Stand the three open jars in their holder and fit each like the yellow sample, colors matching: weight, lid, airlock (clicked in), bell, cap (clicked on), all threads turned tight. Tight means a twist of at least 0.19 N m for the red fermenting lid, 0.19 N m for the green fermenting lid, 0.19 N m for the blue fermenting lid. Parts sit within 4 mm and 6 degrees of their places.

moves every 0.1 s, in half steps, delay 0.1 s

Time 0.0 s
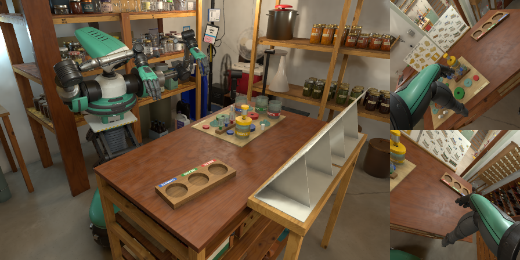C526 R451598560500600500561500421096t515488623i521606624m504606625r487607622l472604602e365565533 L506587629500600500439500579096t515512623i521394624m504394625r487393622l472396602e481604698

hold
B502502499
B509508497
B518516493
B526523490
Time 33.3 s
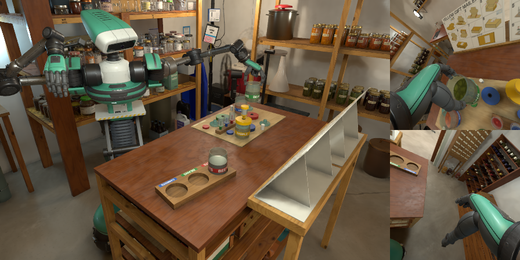C526 R372575507501600500532500405096t515488623i521606624m504606625r487607622l472604602e293576533 L583596605500600500400500506070t516496624i524411625m506410625r490458556l478458551e503573667

L452450417500510500500
L450464416500508500500
L448480412500510500500
L448490409500510500500
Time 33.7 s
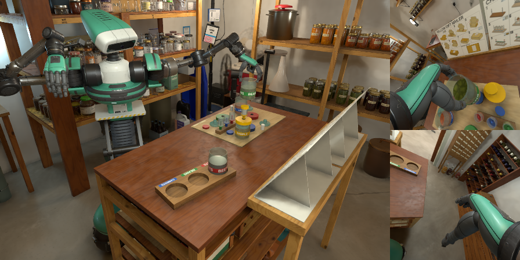C526 R372575507501600500532500405096t515488623i521606624m504606625r487607622l472604602e293576533 L573586586500600500401500513070t516496624i524411625m506410625r490458556l478458551e510574657

L446494407499510502500
L446498407499510502500
L446500407500508500500
L446506407500508500500
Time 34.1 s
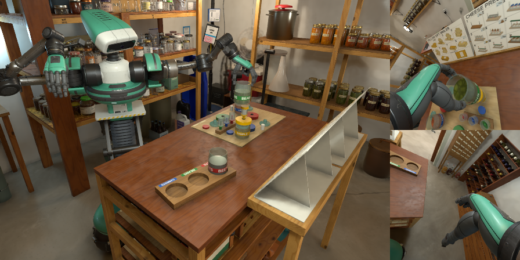C526 R372575507501600500532500405096t515488623i521606624m504606625r487607622l472604602e293576533 L562585566500600500402500520070t516496624i524411625m506410625r490458556l478458551e516578643

L446512407500510500500
L445514409499510502500t501469497r500499499
L447516410499510502500
L447516410500510500500
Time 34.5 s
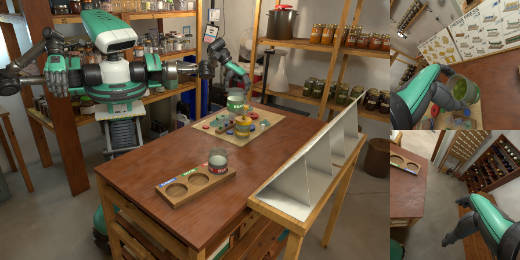C526 R372575507501600500532500405096t515488623i521606624m504606625r487607622l472604602e293576533 L552588548500600500403500526070t516496624i524411625m506410625r490458556l478458551e520584625

L447516410500510500500e492514424
L447516410498510499500e488508426
L448516409498508499500e484508425
L447516410499508502500
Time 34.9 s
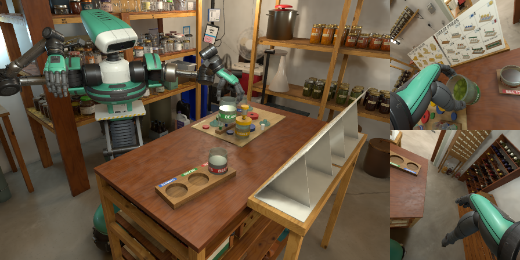C526 R372575507501600500532500405096t515488623i521606624m504606625r487607622l472604602e293576533 L540592528500600501406500533070t515496625i524411625m506410625r490457556l478458551e518588607

L447516410499510502500
L448516409498510499500
L447516410498510499500
L447516410497510500500
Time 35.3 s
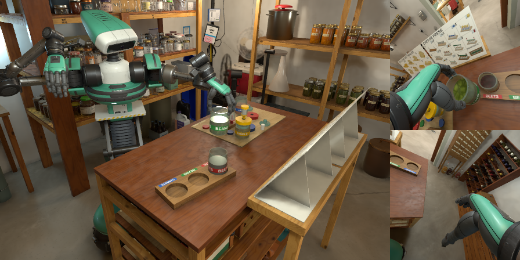C526 R372575507501600500532500405096t515488623i521606624m504606625r487607622l472604602e293576533 L529596507500600501408499539070t515496625i524411625m506410625r490457556l478458551e512589590

L447516410497508500500
L447518410500508500500
L448522412500510500500
L455540425498508499500
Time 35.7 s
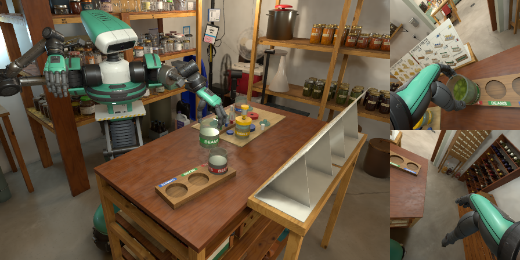C526 R372575507501600500532500405096t515488623i521606624m504606625r487607622l472604602e293576533 L518601487500600500411499545070t515496625i524411625m506410625r490457556l478458551e502589574

L466564444498506499500e466514472
L479582465e482526491
L488586480497502500500e493536499
L493572489e496534502
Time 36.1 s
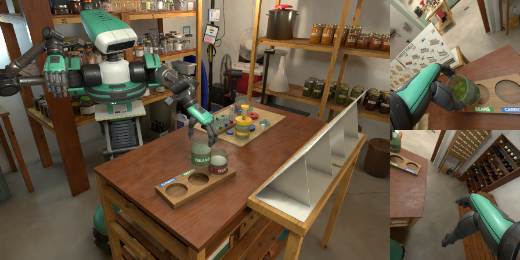C526 R371575507501600500532500405096t515488623i521606624m504606625r487607622l472604602e293576533 L509615471500600501413500550070t515496625i524411625m506410625r490457556l478458551e493591566

L497546495e497522503
L497518497e499508502
hold
hold
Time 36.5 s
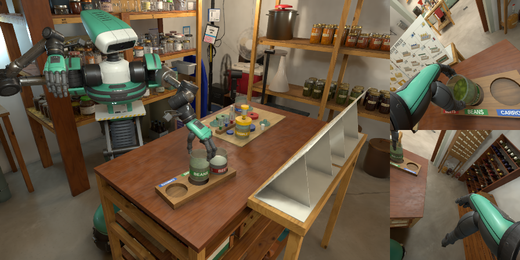C526 R372575507501600500532500405096t515488623i521606624m504606625r487607622l472604602e293576533 L508627469500600500414500551070t515496625i524411625m506410625r490457556l478458551e492596566

L500494503
hold
hold
hold
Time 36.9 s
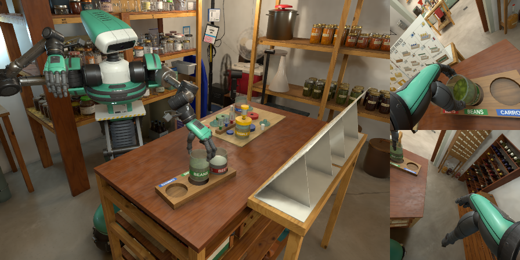C526 R372576507501600500532500405096t515488623i521606624m504606625r487607622l472604602e293576533 L508627469500600500414500551070t515496625i524411625m506410625r490457556l478458551e492596566

hold
hold
L497502503
L496508502
L497510500
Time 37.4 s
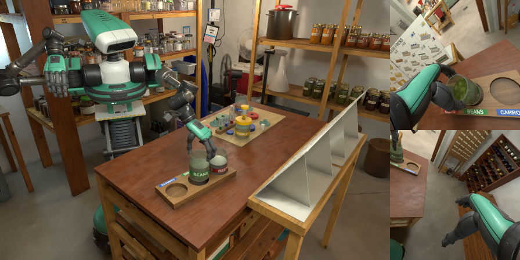C526 R372576507501600500532500405096t515488623i521606624m504606625r487607622l472604602e293576533 L508627469500600500414500551070t515496625i524411625m506410625r490457556l478458551e493597566

L497510500
L497516500
L499522502
L500518503
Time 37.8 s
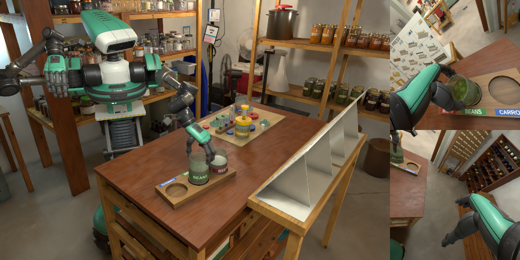C526 R372576507501600500532500405096t515488623i521606624m504606625r487607622l472604602e293576533 L507631469500600500414500551070t515496625i524411625m506410625r490457556l478458551e492598566

L500510503
L499502502
hold
hold
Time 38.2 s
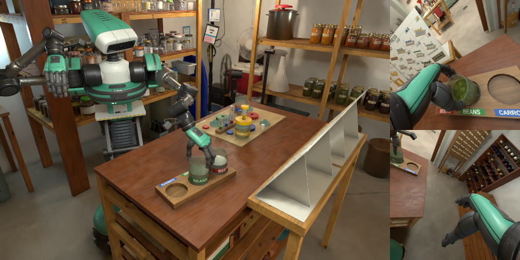C526 R372575507501600500532500405096t515488623i521606624m504606625r487607622l472604602e293576533 L507635469500600500414500551070t515496625i524411625m506411625r490457556l478458551e492600567

hold
L503500500t501476499i499512500m500511499
Lt500492500i500504500m500504500
L504498501t500501500i500499500m500499500
Li500498500m500498500
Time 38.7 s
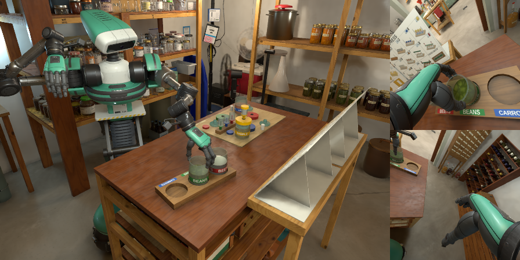C526 R371575507501600500532500405096t515488623i521606624m504606625r487607622l472604602e293576533 L507635469500600500414500551071t515497625i524411625m506411625r490457556l478458551e492600567

Lt500501500i500498500m500498500
L502496501t500501500i500497500m500497500
L500480503t500504500i500494500m500494500r500501501l500501501
L504462508500498500500t499502500i499496500m500496500r500501502
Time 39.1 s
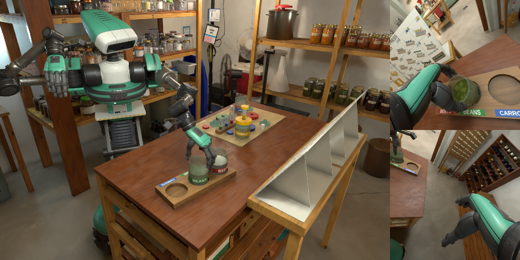C526 R371575507501600500532500405096t515488623i521606624m504606625r487607622l472604602e293576533 L508634469500600500414500551077t516501624i525408625m507408625r490457556l478458551e492600567

L514454534500492500500t499506500i499493500m500493500r500502506l501503503
L524454563502486501500t500504500r500501504l501502506
L533464586502482501500e554498557
L537476597500480500500r500502503e557502567
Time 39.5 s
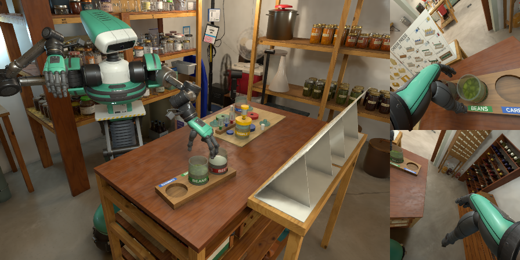C526 R371576507501600500532500405096t515488623i521606624m504606625r487607622l472604602e293576533 L510626476500600500411500546091t515507624i524400625m507401625r490459560l478461555e497598571

L539482601500478500500r500502503l500500502e553504571
L539484601502478501500r500501503
L538482603503478503500r500500502l501500502
L538480603502478501500
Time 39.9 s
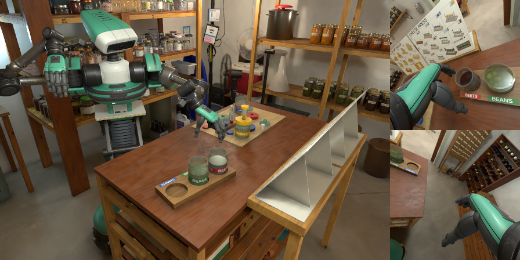C526 R371576507501600500532500405096t515488623i521606624m504606625r487607622l472604602e293576533 L519621497501600499405501531092t515507624i524399625m507400625r490461564l478461558e509599587

L538482603503476500500r500499502
L538484603503476500500
L539482601502478501500
L541482602502478501500e520472583
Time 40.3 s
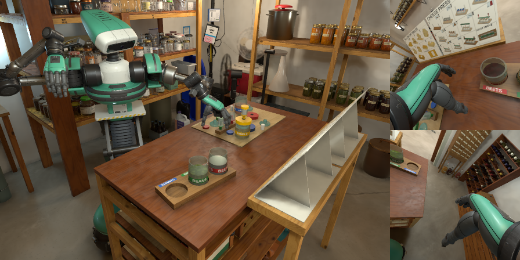C526 R371575507501600500532500405096t515488623i521606624m504606625r487607622l472604602e293576533 L527617519501600499401501514092t515507624i524399625m507400625r490460566l479461560e516598603

L541482602502478501500e515466587
L539482601503478500500e509460587
L536482601503478500500
L537482600502478501500
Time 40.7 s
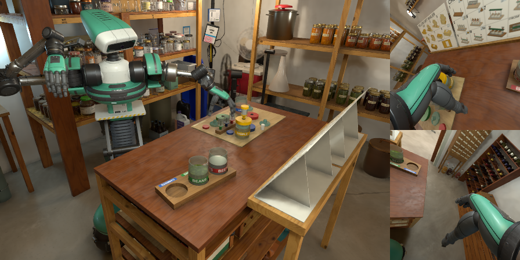C526 R371575507501600500532500405096t515488623i521606624m504606625r487607622l472604602e293576533 L534614539500600499400500499092t515507624i524399625m507400625r490460566l479461560e519590623

L539480601502478501500
L539482601502478501500
L537486600502478501500
L539494598502478501500
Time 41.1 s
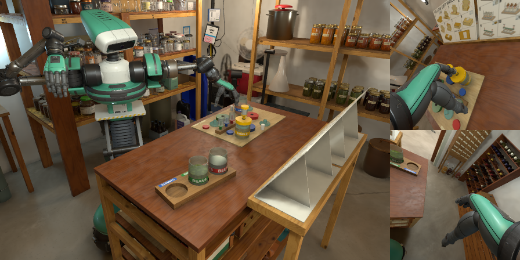C526 R371575507501600500532500405096t515488623i521606624m504606625r487607622l472604602e293576533 L544610564500600499402500480092t515507624i524399625m507400625r490460566l479461560e516578644

L539506598500476500500e458454571
L539514598501478498500e456466567
L539518598501478498500
L539520598500478500500
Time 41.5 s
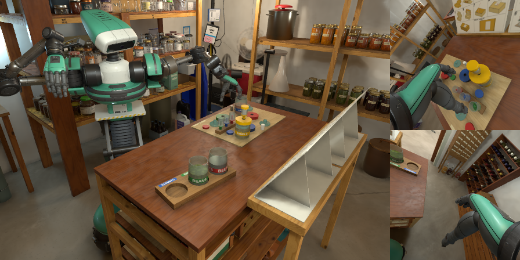C526 R371576507501600500532500405096t515488623i521606624m504606625r487607622l472604602e293576533 L552611586500600500407500464092t515507624i524399625m507400625r490460566l479461560e507568660

L537522600502478501500
L539520601502478501500
L540518600501478498500
L539518598501478498500
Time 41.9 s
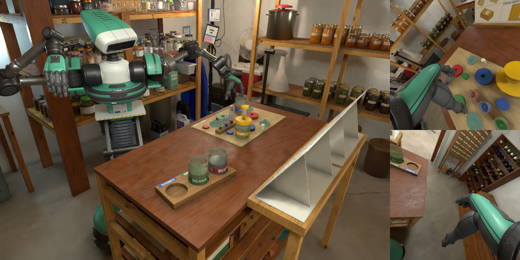C526 R371575507501600500532500405096t515488623i521606624m504606625r487607622l472604602e293576533 L559615605499600500413499451092t515507624i524399625m507400625r490460566l479461560e497562670

L539520598501478498500
L539520598500478500500
L539520598500478500500
L539520598501478498500
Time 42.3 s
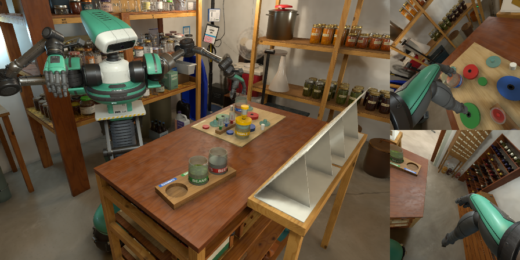C526 R371575507501600500532500405096t515488623i521606624m504606625r487607622l472604602e293576533 L569621630500600499424499435092t515507624i524399625m507400625r490460566l479461560e491560675

L537520597501478498500
L535520587501480498500
L527522565501484498500e503512503
L516522541500490500500
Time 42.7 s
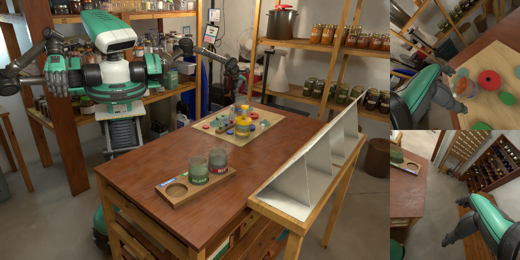C526 R371575507501600500532500405096t515488623i521606624m504606625r487607622l472604602e293576533 L577626651500600500435500424092t515507624i524399625m507400625r490460566l479461560e489561677

L506514518
L502504504
L500498500501500498500
hold
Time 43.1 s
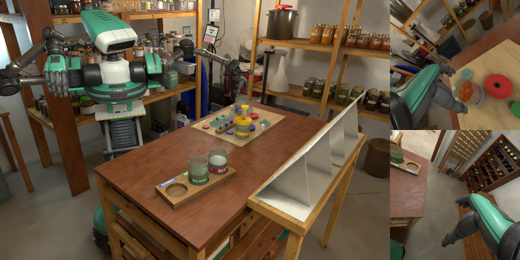C526 R371575507501600500532500405096t515488623i521606624m504606625r487607622l472604602e293576533 L579629656500600499439499421092t515507624i524399625m507400625r490460566l479461560e489562677

L498502499
L501514496
L502526494
L501532496
